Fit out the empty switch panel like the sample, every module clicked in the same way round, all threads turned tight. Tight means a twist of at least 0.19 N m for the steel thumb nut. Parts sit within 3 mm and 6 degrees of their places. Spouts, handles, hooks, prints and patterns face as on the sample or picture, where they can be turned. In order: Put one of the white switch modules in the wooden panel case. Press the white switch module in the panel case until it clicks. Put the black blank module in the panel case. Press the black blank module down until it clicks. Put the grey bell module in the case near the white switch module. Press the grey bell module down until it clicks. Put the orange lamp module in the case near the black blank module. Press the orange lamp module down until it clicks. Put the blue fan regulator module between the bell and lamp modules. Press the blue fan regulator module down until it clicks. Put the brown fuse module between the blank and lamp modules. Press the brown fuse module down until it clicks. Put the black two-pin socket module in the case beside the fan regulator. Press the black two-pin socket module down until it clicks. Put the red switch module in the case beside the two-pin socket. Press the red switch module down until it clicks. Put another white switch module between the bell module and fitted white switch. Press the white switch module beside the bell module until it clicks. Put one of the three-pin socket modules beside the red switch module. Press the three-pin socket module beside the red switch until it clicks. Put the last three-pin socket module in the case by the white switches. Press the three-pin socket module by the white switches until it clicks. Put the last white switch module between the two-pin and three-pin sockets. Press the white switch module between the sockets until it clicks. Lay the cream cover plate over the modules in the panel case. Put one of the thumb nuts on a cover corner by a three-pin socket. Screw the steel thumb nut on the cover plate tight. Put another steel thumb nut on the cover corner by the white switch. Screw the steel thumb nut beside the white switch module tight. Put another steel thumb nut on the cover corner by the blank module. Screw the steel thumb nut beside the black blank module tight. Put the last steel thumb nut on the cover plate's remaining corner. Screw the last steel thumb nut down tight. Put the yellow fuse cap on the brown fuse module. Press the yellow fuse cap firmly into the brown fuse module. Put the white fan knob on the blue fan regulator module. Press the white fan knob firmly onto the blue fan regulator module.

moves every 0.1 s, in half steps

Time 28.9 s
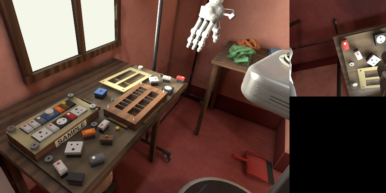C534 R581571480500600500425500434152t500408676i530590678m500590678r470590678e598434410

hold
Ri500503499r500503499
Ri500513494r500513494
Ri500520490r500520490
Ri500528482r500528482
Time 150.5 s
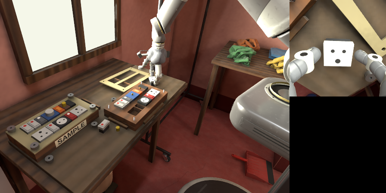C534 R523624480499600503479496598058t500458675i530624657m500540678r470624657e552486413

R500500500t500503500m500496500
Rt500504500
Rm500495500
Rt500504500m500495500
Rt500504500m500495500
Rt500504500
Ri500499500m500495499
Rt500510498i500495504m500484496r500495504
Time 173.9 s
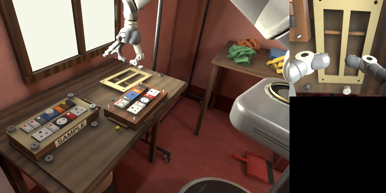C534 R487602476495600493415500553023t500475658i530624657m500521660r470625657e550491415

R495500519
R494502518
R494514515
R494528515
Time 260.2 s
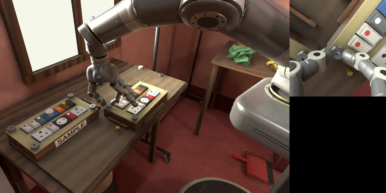C534 R471614408510599506599490504014t500481675i530612668m500518677r470610668e530507342

R503506500503586503500
R502506499501558502500
R502506499500528500500
hold
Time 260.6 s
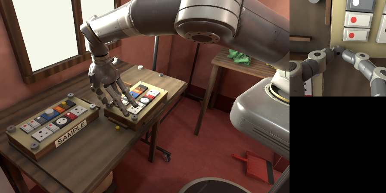C534 R472614408509600502586493449013t500481675i530612668m500518677r470610668e529512339

hold
Rt500501500i500503498m500497499
R502504499499490498500i500501499m500499500
R502500499499470498500t500499500i500501500m500501500
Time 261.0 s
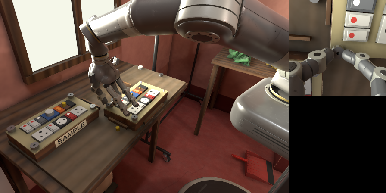C534 R472614408509600502588493453014t500481675i530613667m500518677r470610668e529511339

R502494499497448497500t500497500i500499501m500503500e505482506
R502492499496418495500t500496500m500504500
R502492499496396495500t500495500i500502498m500504500r500504497
R502494499496386495500t500495501i500508494m500503501r500509494
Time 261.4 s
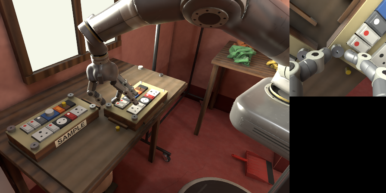C534 R472613408510599506599490507020t500478675i530612667m500522677r470611667e531505342

R502498499497386493500i500509492m500503501r500511492
R500500500497386493500t500497501i500509493r500509493
R500500500498386494500i500506495r500506495
R503498500496386495500i500504496
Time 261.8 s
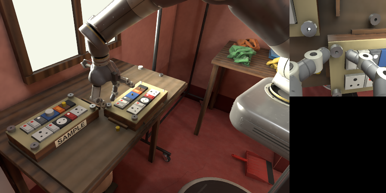C534 R472613408506599512548487587027t500474676i530623658m500524678r470623659e535495348

R503498497495386494500t500499500e519460533
R503500500497386493500i500501499r500501499
R501500502498386494500
R501500502496386495500
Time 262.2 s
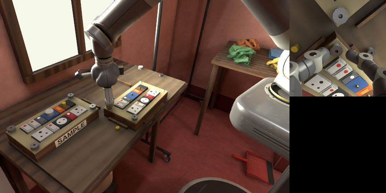C534 R472613408500599512462489592027t500474676i530625657m500524678r470624657e539486357

R501498502495386494500
R503500500495390494500
R503500500495390494500
R501498502495390494500
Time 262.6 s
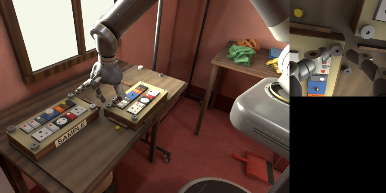C534 R472613408497600508409494541027t500474676i530625657m500524678r470624657e543480371

R500498503496392495500
R500500503496394495500e509496549
R501500502496396495500
R500500500498398494500
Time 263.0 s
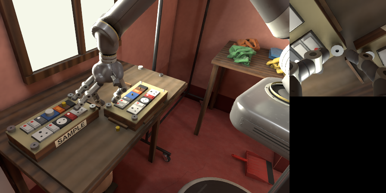C534 R472613408497600502412498453027t500474676i530625657m500524678r470624657e545479382

R500500503498398494500
R498502501495396494500
R498504501495396494500
R498504501496396495500
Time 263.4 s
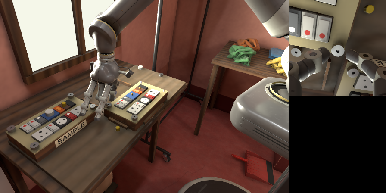C534 R472613408500600499463499407027t500474676i530625657m500524678r470624657e546481393

R500506500498394494500
R500510500498396494500e493520526
R499510498496416495500e494518518
R500506500497440497500
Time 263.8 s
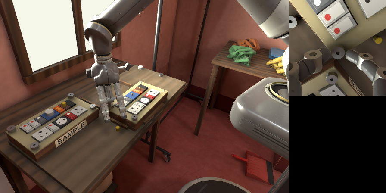C534 R472615408506600499541496409027t500474676i530625657m500524678r470624657e546485399

R500504500499470498500
R500500500500492500500
hold
hold
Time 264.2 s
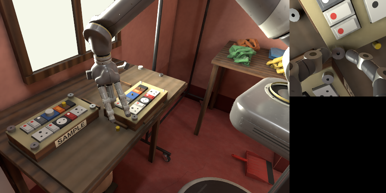C534 R472615408506600499549496413027t500474676i530625657m500524678r470624657e545486400

R500500500500502500500t500505500m500495500
hold
R502500499500504500500t500505500m500495500
Rt500501500m500498499
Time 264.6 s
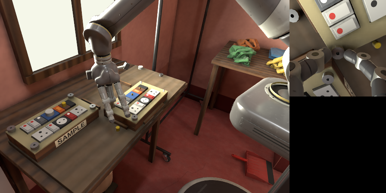C534 R472615408506600499547496412020t500477676i530625657m500521679r470624657e545486400

R501500502500504500500t500503499i500497502m500494498r500498502
R501500502500506500500t500506497i500493506m500489495r500493506
R501500502500526500500t500508497i500493506m500486495
R501500502501550502500t500508497i500492506r500492506
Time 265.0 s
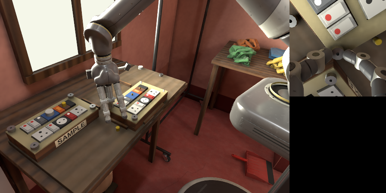C534 R472615408506600499538496408017t500479675i530619661m500519677r470619661e545486399

R500500500504578505500t500508497i500492506m500486495r500492506
R502500499504600505500i500492506r500492506
R502500499502608506500i500492505r500492505
R503500500503608507500i500492505r500492505
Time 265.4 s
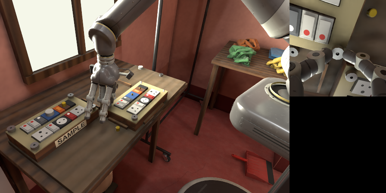C534 R472615408501600498470499405017t500479675i530610668m500519677r470610668e546483394

R502500499505608506500i500492505r500492505e495486450
R502500499504608505500i500492505r500492505
R505500496503610503500t500507498i500492504m500488496r500492505
R505502496504610505500t500503499i500497501m500496499r500496502
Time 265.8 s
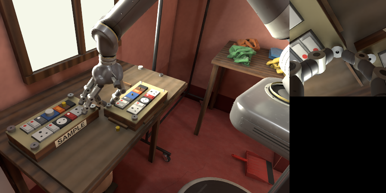C534 R472615408497600503405498468012t500481674i530599675m500516676r470600674e545480383

R502504496504610505500i500503498r500502498
R502506496502610506500t500501500i500508496r500507496e485508437
R502506496502608506500i500508496r500508495
R501504494504608505500i500506496m500497500r500507496
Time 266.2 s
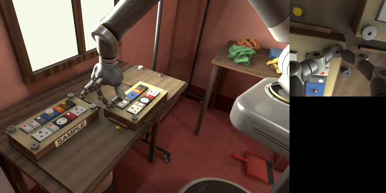C534 R472614408497600508413493549013t500480675i530606671m500516677r470606671e542481371

R499506496504610505500i500504497
R497506497504612505500r500503498
R497506497504614505500
R497506497504614505500i500501499
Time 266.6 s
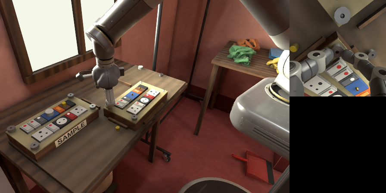C534 R472614408501599511470490595013t500480675i530609668m500516677r470609669e538487358

R497506497505614506500r500501499
R497506500505614506500e476550448
R497506500504614505500
R498506501504616505500
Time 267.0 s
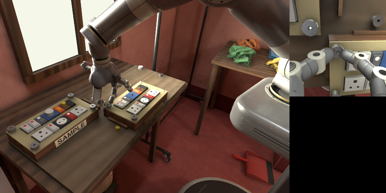C534 R472614408507599511563487577012t500480675i530610668m500516677r470610668e534496347

R500508503504616505500t500503499m500495498
R501506502504614505500
R502506499504614505500
R503508500502614506500
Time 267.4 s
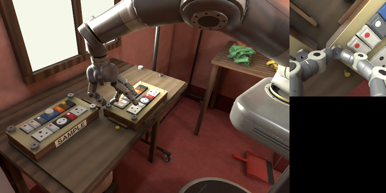C534 R472614408510599507599490510010t500481674i530610668m500515676r470610668e531506342

R502508499501604504500t500502500
R500508497501582504500
R500508497501552502500
R500508497500522500500t500502500i500499501m500495499r500499501
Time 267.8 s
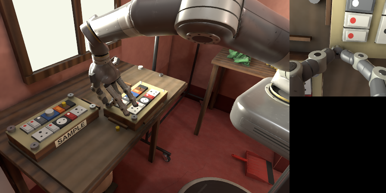C534 R472614408509600502586493449010t500482674i530610668m500515676r470610668e529512339

Rt500503499i500497502m500494498r500497502
R500508497497500500500t500503499i500495503m500492498r500495504
Rt500504499i500494504m500491497r500493504
Ri500494504m500490497r500493504
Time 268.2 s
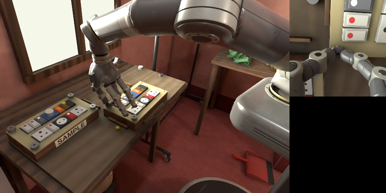C534 R472614409509600502585493448008t500483674i530606670m500515676r470606671e529512339

R500508497500498500500i500497502m500491497r500496502
R500508497500494500500t500498500i500507496m500498499r500508495
R500504497499484498500t500491501i500516489m500507501r500516489
R500500497497466497500t500489502i500519487m500510502r500516489e501494504
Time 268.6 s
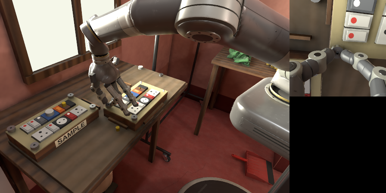C534 R472614408509600502589493456013t500480674i530613666m500517677r470612666e529511339

R500496497497442497500t500489502i500515488m500511502r500514490
R502492499496416495500m500506501
R503492500498402494500t500497500r500506495
R500496500498398494500i500503497
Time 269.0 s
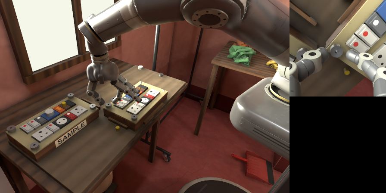C534 R472613408510599507598489519029t500472676i530620661m500525678r470623658e531505342

R500500497496396495500i500503497
R502500499496396495500i500503497
R502498499498398494500
R502498499498398494500i500503497
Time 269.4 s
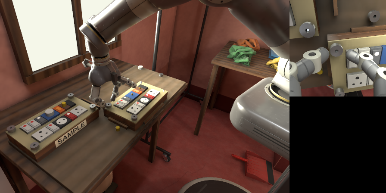C534 R472613408507599511554487583029t500472675i530618663m500525678r470624657e534496347

R502502499495398494500i500503497
R503504500493398495500i500503497e515464541
R501506502490398498500
R501510502486400498500i500505496
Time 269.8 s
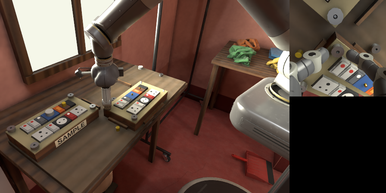C534 R472614408502600509478492597029t500472675i530616665m500525678r470625657e538488357

R503514503484408500500
R501512504487428500500
R501508502490452500500i500505496
R500504500494478499500i500505496
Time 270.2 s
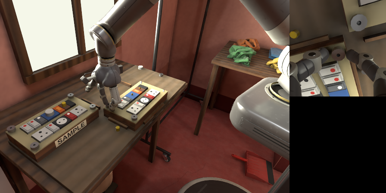C534 R472616408500600501437499578029t500472675i530621661m500525678r470625657e539485370

Ri500504496
R500500500500500500500
Ri500503497
Rt500506500i500503497m500495500
